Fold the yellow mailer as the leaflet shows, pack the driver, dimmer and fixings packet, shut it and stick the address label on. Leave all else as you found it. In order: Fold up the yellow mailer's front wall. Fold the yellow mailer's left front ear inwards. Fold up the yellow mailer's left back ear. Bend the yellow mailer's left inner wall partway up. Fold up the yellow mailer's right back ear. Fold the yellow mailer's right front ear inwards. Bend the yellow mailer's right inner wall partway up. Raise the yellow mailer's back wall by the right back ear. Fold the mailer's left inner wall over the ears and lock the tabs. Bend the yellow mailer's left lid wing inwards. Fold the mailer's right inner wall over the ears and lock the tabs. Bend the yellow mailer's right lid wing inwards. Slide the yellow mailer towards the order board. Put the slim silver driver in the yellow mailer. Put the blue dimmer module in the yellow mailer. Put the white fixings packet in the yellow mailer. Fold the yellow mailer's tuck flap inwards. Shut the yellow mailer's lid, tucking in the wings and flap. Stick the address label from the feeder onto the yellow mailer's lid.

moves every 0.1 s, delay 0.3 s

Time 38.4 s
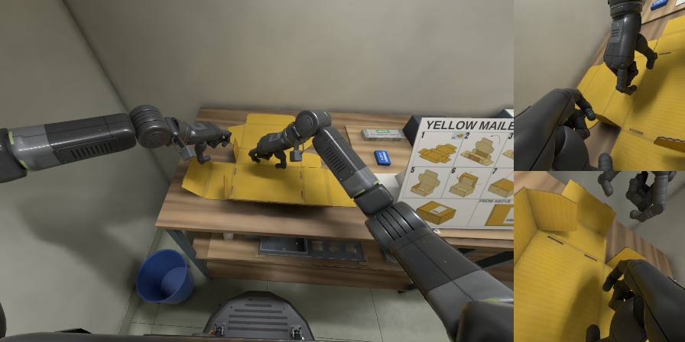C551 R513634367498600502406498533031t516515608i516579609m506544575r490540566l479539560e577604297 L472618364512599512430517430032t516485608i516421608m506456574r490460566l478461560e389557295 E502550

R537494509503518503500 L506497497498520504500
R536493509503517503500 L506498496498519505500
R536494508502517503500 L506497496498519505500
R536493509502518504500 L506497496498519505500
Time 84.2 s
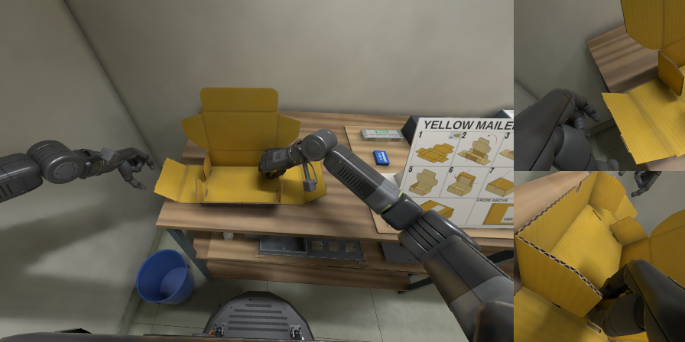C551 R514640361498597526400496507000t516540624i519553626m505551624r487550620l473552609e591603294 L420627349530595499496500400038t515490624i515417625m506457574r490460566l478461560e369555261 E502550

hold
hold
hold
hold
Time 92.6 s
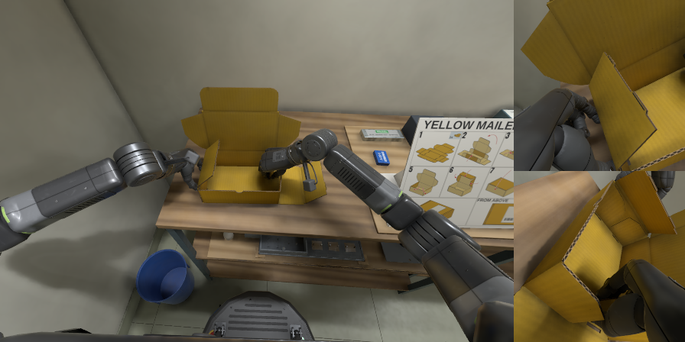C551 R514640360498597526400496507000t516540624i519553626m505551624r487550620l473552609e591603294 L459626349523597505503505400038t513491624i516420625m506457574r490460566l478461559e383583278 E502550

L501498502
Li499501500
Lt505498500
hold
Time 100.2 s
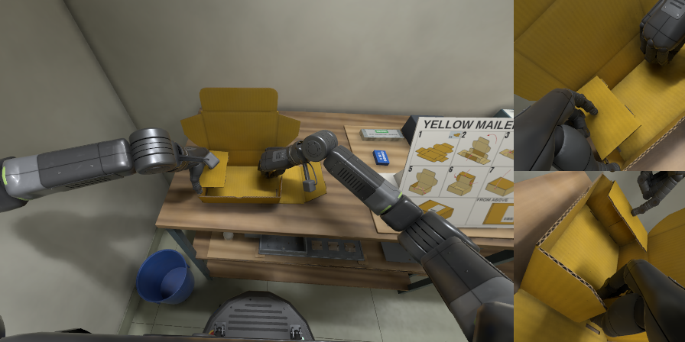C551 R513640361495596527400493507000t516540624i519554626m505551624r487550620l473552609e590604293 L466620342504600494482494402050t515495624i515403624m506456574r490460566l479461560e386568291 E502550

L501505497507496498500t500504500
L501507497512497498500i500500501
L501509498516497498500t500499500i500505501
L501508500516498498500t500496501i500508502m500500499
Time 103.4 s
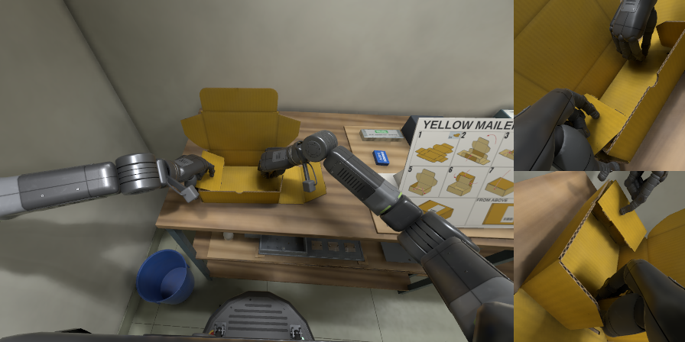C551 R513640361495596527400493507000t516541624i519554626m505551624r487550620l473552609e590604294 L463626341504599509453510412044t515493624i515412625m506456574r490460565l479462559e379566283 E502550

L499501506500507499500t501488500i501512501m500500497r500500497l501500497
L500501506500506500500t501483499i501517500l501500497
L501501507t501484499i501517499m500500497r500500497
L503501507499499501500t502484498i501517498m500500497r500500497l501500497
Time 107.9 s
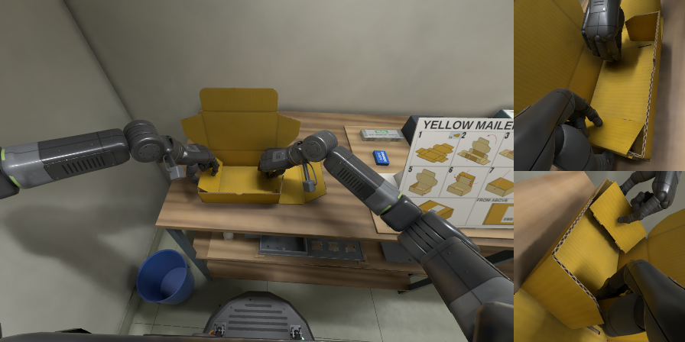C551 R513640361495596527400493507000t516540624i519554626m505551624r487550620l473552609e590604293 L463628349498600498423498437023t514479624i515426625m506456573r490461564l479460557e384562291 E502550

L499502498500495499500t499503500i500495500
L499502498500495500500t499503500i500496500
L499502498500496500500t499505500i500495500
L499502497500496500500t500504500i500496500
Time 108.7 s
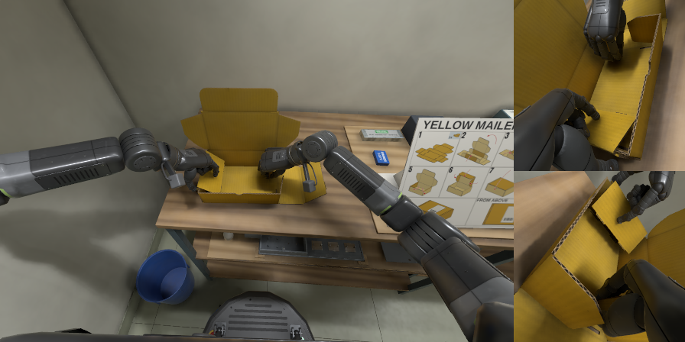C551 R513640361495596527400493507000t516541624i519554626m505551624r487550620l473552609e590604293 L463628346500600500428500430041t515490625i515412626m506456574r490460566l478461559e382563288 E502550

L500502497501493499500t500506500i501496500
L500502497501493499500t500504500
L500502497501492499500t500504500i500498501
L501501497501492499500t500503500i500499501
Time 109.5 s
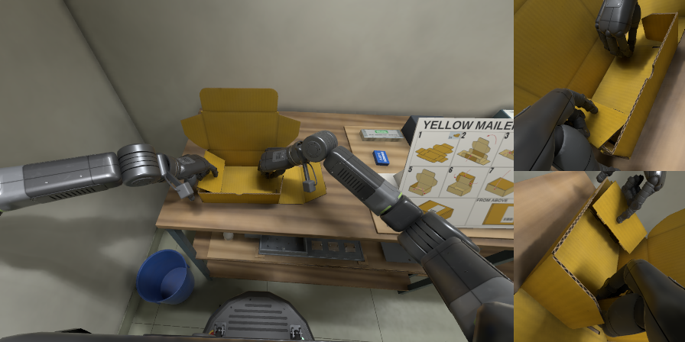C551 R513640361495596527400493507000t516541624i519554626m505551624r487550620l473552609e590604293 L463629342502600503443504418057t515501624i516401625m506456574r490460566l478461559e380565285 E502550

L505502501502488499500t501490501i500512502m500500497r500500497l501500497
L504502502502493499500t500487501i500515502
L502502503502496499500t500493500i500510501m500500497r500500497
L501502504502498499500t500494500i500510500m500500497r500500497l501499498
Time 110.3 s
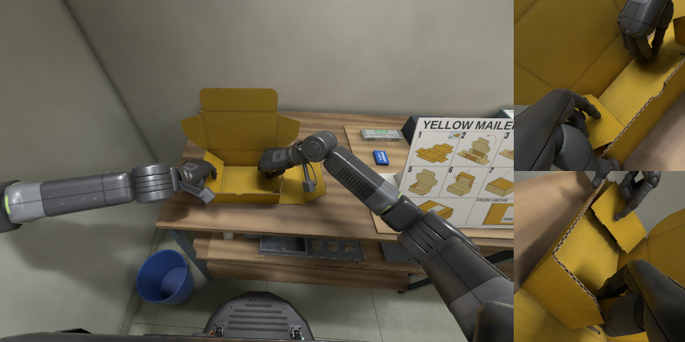C551 R513640361495596527400493507000t516541624i519554626m505551624r487550620l473552609e590604293 L466630341504599510468511406040t515489625i516412627m506456570r490460562l479461556e383572286 E502550

L496506506502494500500m500500497r499499498l500499498
L494509505501488500500t500489498i500508498m500500497
L494510504500487500500t499489498i499508498m500499498r500499498l500499499e505508503
L496507504500492500500t499492499i499504499r500499499l500499499
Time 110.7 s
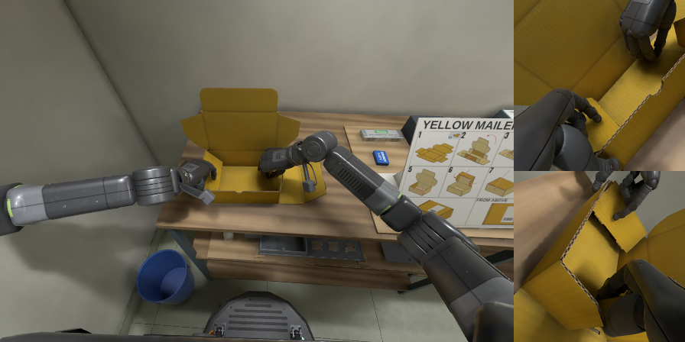C551 R513640361495596527401493507000t516541624i519554626m505551624r487550620l473552609e590604294 L466631343505599514469515406035t516488625i516419627m506456566r491460559l479460553e383573286 E502550

L496506504t499494500i499502500m500500501r500498500l500499500
Lt500495500i499500500m500501503r500499502l500500501
Lt500496500i499499500m500501504r500500503l501501503
Lt500496500m500500502l500500501
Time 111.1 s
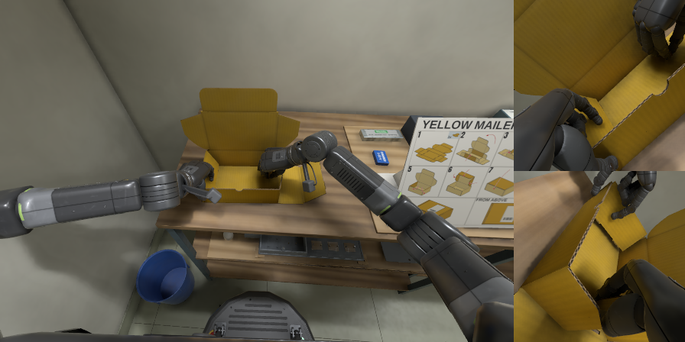C551 R512640362495596527401493507000t516541624i519554626m505551624r487550620l473552609e590604294 L465632344503599515481516403031t515486624i516424625m506455563r490459557l478459552e384575287 E502550

L495509504498497500500t500498500i499498500m500500502l500500502
L494511505498496500500t500501500i499496500m500501508r500500503l500501502
L494512504t500502500i499495500m500501506r500500504l501503504
L493511504498498501500i498495500m499500506r500500504
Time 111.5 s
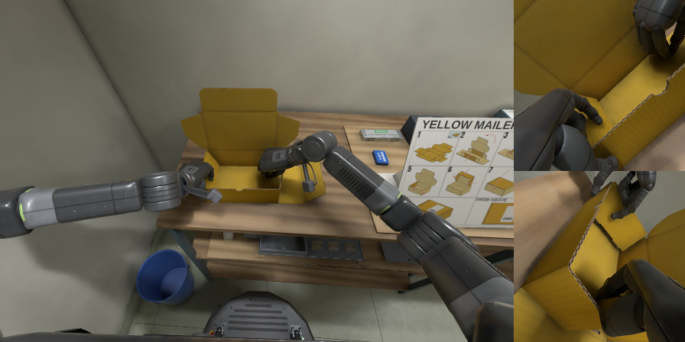C551 R512640362495596527401493507000t516541624i519554626m505551624r487550620l473552609e590604294 L465632344503599516481516403031t515486624i516424625m507456564r490458559l479459554e385576287 E502550

Li498495500m499500506r499500504l501501503
Lm499500507r499500504
Li498495500m499500508r499500504
Lm499499509r500500504l500499501
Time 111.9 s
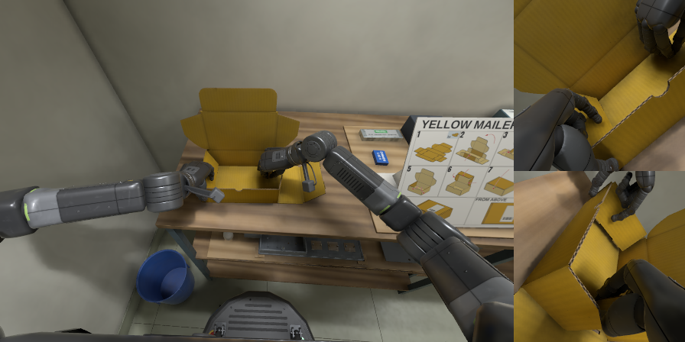C551 R512640362495596527401493507000t516541624i519554626m505551624r487550620l473552609e589604294 L465633344502599516484516403035t515488624i516421625m507457566r491459563l479462557e385576288 E502550

Li498497500m499499510r500500504
L493510503t500503500i498495500m499499511
L494510502497500499500i498495500m499498511
L494510502t500505500i498493500m499498512
L494510501m499497513
L495510500497501500500t500505500i499494499m499497514
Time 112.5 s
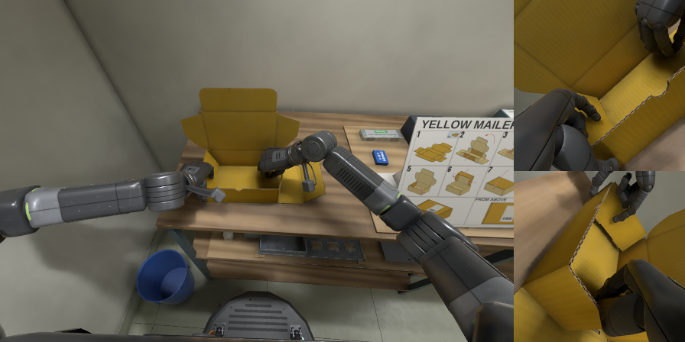C551 R512640362495596527401493507000t516541624i519554626m505551624r487550620l473552609e589604294 L465633344501599516484516402037t515489624i515416625m507457568r490460567l479461559e386577289 E502550

L495510500496503500500t500503500m499496514r499500500
L493510501496507500500t500503500i501499500m499496514
L491511502497513499500i502502501m499495514
L489512504497517499500t500502500r500500499
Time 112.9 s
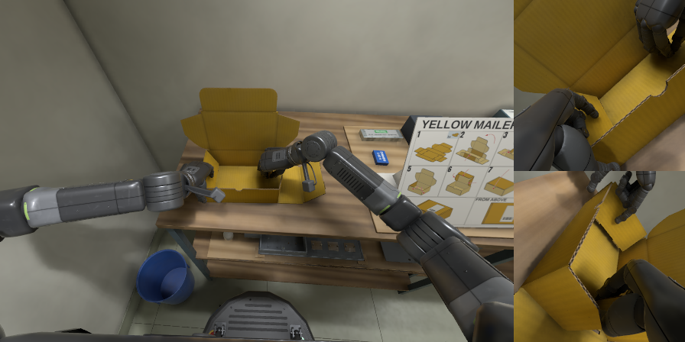C551 R512640362495596527401493507000t516541624i519554626m505551624r487550620l473552609e589604294 L465632344502599515484515402045t515493624i514409625m506457571r490460568l479461559e385576289 E502550

L487513505497519500500i501501500r500500498
L487514506497517500500t500499500m500499500
L489513507497512499500t500493500i500505500m500501497r500500498l500500499
R502521500 L489513508497508499500t500487500i500511501m500501496r500500497l500500497
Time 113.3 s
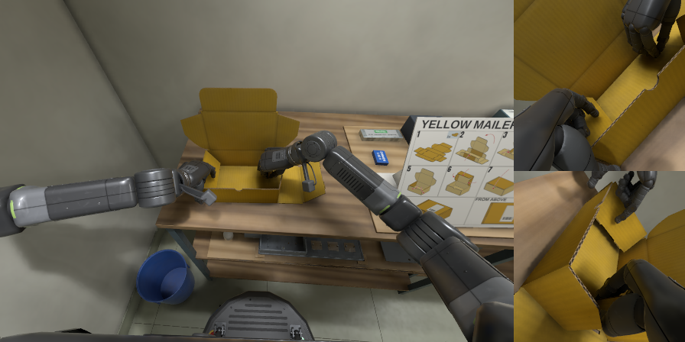C551 R512640362495596527401493507000t516541624i519555626m505551624r487550620l473552609e589604295 L465631343503599513469513406049t515497624i515408626m506456577r490460568l479461559e382573286 E502550

L490513508496507499500t501480499i501519500m500500497r500500497
L490512508496507499500m500500497r500500497l501500497
L489512508497506499500t500485498i501517498m500500497r500499497l501499498
L490512509497504499500t499484498i500516498m500500497r500499497l501499498e498493500
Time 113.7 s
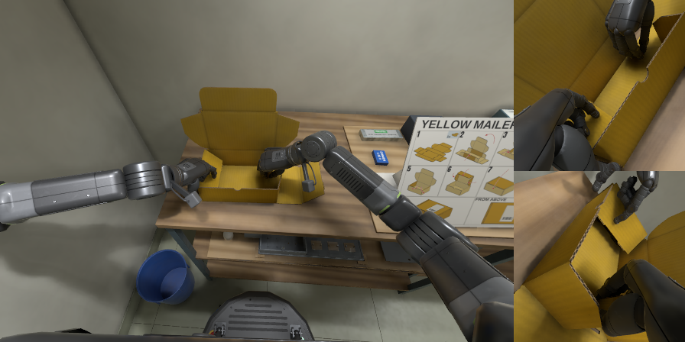C551 R512640362494596527401492507000t516541624i519555626m505552624r487550620l473552609e589604294 L464632344505599513451514414042t515491624i515412626m506456574r490460563l479460558e380569284 E502550

L490511510497502499500t498481497i500516497m501500497l500500498
L491511510497501500500t497480497i500516498m501500497r500499498l500500498
L492511509497501500500t497482497i500512498m500500497r500499498l500500498
L492511509t498479497i501514498m500500497l500499498
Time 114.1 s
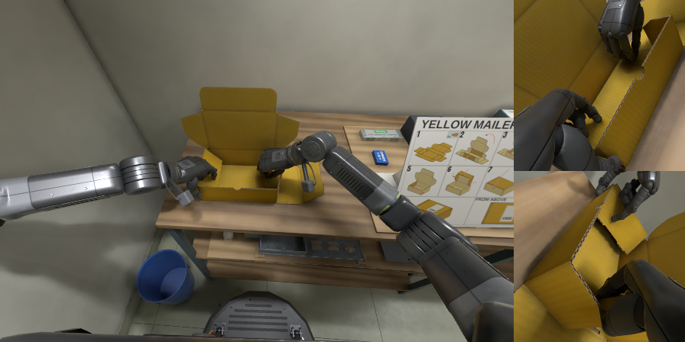C551 R512640362494596528401492507000t516541624i519555626m505552624r487550620l473552609e589604295 L463632346506599513442514420034t519487624i516421626m506455570r490460559l479460555e379567284 E502550

L492511509497500499500t497479497m500500497r500499498
L493511509497500499500t497478497m500500497l500499499
L493511509m500500497r500499499l500499499
L493511509497501500500r500499499
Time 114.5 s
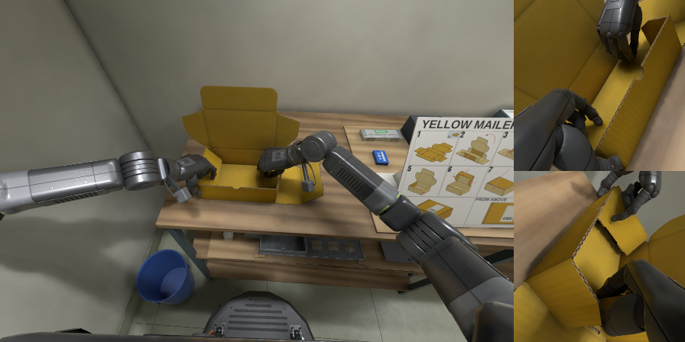C551 R512640362494596528401492507000t516542624i519556626m505552624r487550620l473552609e589604294 L463632347506599512439513422032t519488624i516425625m506455567r490459558l478460553e380565285 E502550

L493511510497503500500t497477496
L494511510496505500500
L495511510496507500500i500509498
R504522499 L496511509496509501500
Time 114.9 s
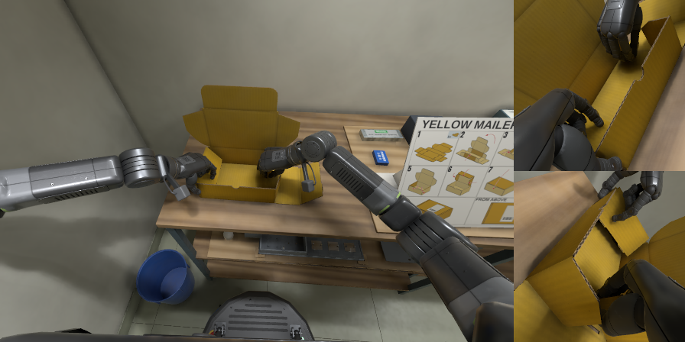C551 R512640362494596528401492507000t516542624i519556626m505552624r487550620l473552609e589604295 L463631348507599511437513423032t519489625i517428625m506455563r490458556l478458551e380565286 E502550

L496511509496510501500
L497511509496511501500
L498510509496513502500
L498510508496516503500t495473495i501511497
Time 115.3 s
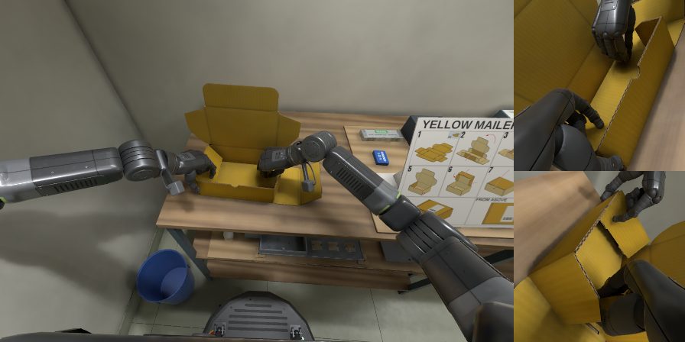C551 R512640363494596528401492507000t516542624i518556626m505552624r487550620l473552609e590604294 L462632350506599509430511430029t521487624i517432624m506455563r490457555l478458551e381562288 E502550

L499509508496518503500
L499508508496519503500t494475495i500510497
L500507508496520503500i500507498
L501506507497516502500e510505510
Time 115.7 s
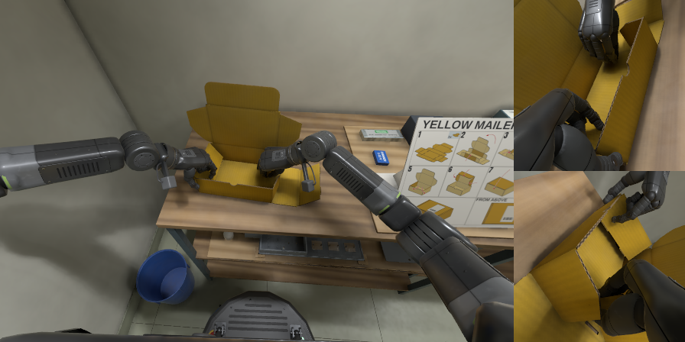C551 R512640363494596528401492507000t517542624i518557626m505552624r487550620l473552609e590604294 L462632352504600505418506443024t523484624i517435624m506455563r490457555l478458551e384558292 E502550

Lt494479495i501506498e506502506
Li501506499
hold
hold
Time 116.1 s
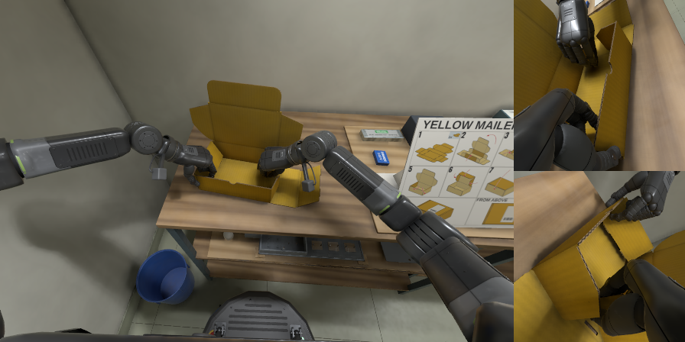C551 R512640363495596528401492508000t517542624i518557626m505552624r487550620l473552609e590604294 L461633352499600501406500465014t524477623i517441622m506455563r490457555l478458551e387559295 E502550

hold
L500504503500499499500
L499504502500497499500
L497505501499495500500
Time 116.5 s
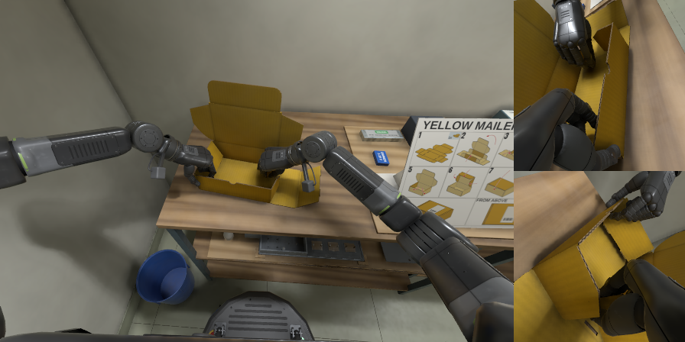C551 R513640363495596528401492508000t517542624i518557626m505551624r487550620l473552609e590604294 L461634352499600500406499467012t524475624i517442622m506455563r490457555l478458551e388559296 E502550

L496505500499494500500t496486497i500503498
L495505499499494499500t499496499i500501499
R504522497497499496500 L493506499500494499500t501501500i500501500r500501500
L492506498499493499500t501503500i501500500r500500499
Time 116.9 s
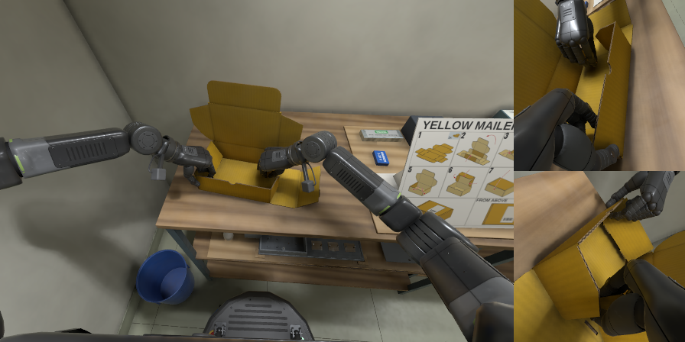C551 R512640362494596528401492508000t517543623i518557627m505552624r487550620l473552609e590604293 L461633351499600500407499463011t523474624i517442623m506455563r490456555l478458551e387559294 E502550

L490507498499494499500i500501500r500500499
L490507498499497499500t500503500i500501500
L489508499498501500500t501504500i500499500
L488509501498505500500t497506501i499492501m500501504r500501502l500501501
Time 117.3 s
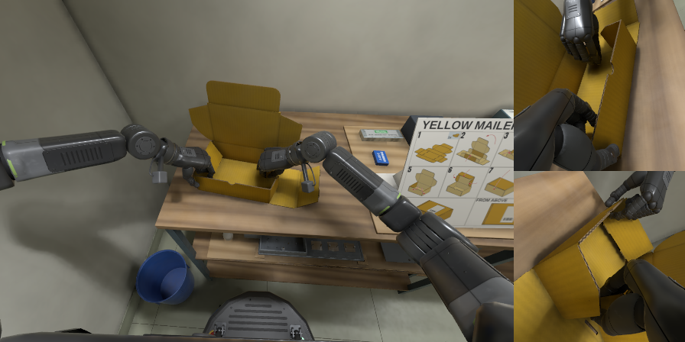C551 R512640362494596528401492507000t517543623i518557627m505552624r487550620l473552609e589604293 L460633350499600501410500456013t524475623i517439623m506455563r490456556l478458551e385557293 E502550

L488509502498507500500t496502501i499493501m500501505r501504504l500500503
L488509503498508499500t494505501i498486501m500500506r500503505l501502504
L489510504498507499500t495504500i498487500m500503506r501505508l502503504
L490511505498504499500t496504500i498488500m500502507r500503508l501502504
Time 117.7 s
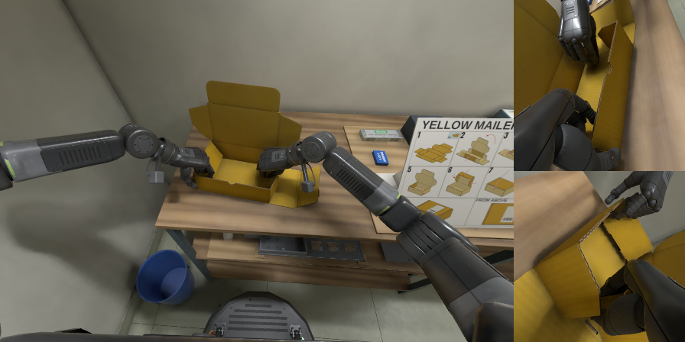C551 R512640362494596528401492507000t517543623i518558627m505552624r487550620l473552609e589604293 L459633350499600502408500461020t522480624i517433624m506456564r490456557l477459551e384558292 E502550

Lm499501508l501501504
Lm499501509r500501508l500499503
Lt499500500i499501500m499501510r500500508l500500502
Lt499500500i499502500m499500510r500499508
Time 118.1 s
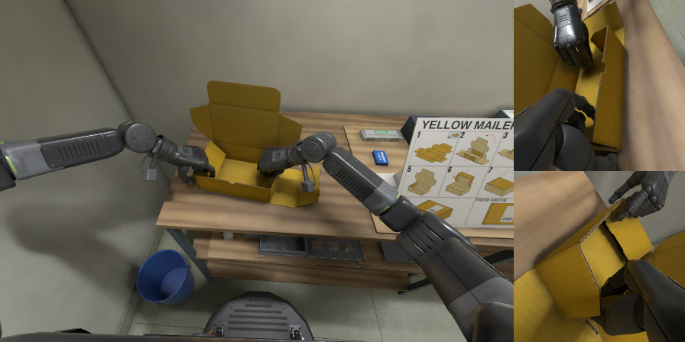C551 R512640363494596529401492508000t517543623i518558627m505552624r487550620l473552609e589604294 L458632351499600503405500470032t516484624i515417625m507457567r490461562l479461557e384559293 E502550

Li499504501m499499510r499498507
L494515503i500505501m499498510r499498508
Li501506500m500498510r499497507
L494515503496500500500i501506500m500498510
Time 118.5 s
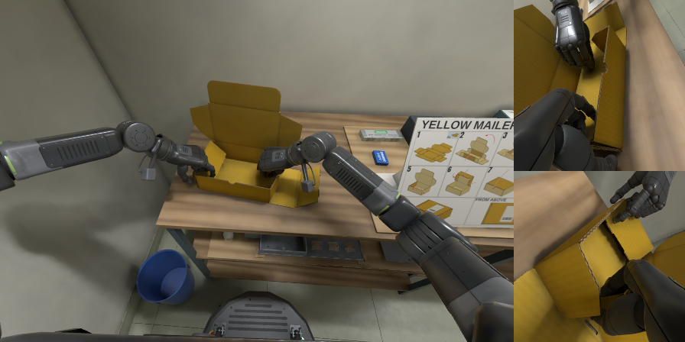C551 R512640363494596529401492508000t517543623i518558627m505552624r487550620l473552609e589604294 L458632352500600503405501470033t515484624i514415625m506457571r491462566l479461559e384559293 E502550

Li500506500m500499508
Li500506500
hold
Li500506499r500497505
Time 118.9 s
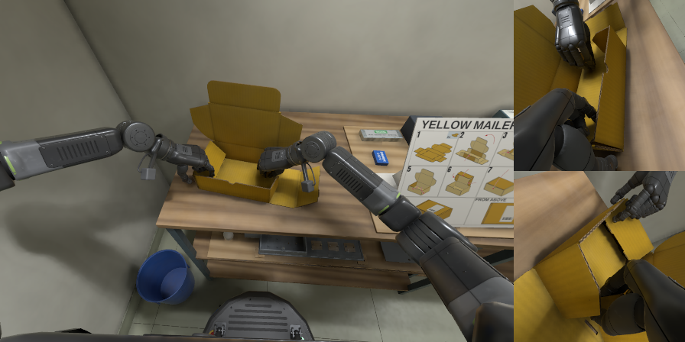C551 R512640363494596529401492508000t517543623i518558627m505552624r487550620l473552609e589604294 L458631352500600504405501470032t515485624i515419626m506456576r490461567l478461559e384559293 E502550

L494515502496501500500t500502500i500503499
L494514503496506500500m500500505r500497505
L495514504496511501500
L495513504496514501500i501502500m500500504r499498504e508506508
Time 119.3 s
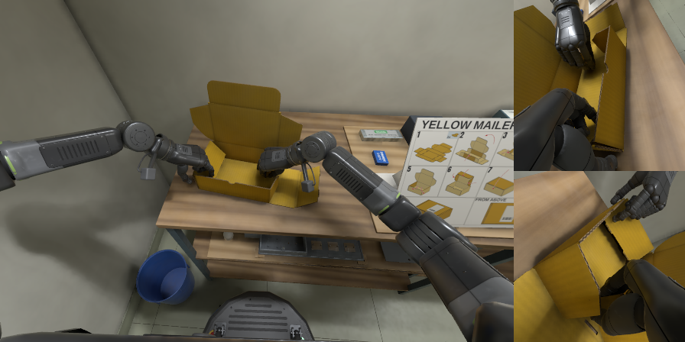C551 R512640363494596528401492508000t517543623i518558627m505552624r487550620l473552609e589604294 L458631352500600503405501470031t515485624i515421625m506456576r490460567l478461559e384559293 E502550

L496512504496515501500t500499500m500501500r500500501
L496512506497515500500t501494500i501505500m500501498r500500499
L497512508497515500500t500492499i500507499m500500497r500500498l501499498
L496510510497515500500t500492499i500507499m500500497r500500498
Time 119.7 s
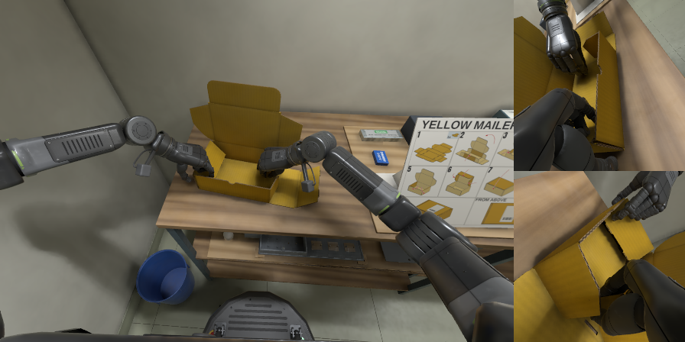C551 R512640363494596528401492507000t517543623i518557627m505552624r487550620l473552609e589604294 L458632352500600503402501483033t515486624i515422625m506455577r490459566l478461559e386560295 E502550

L496509510498513501500t500494499i500507499m500500497r500500498l501500497
L495508508498507500500t500496500i500506500l500500498
L495507506498502500500t500497500i500506500
Lt500498500m500502499
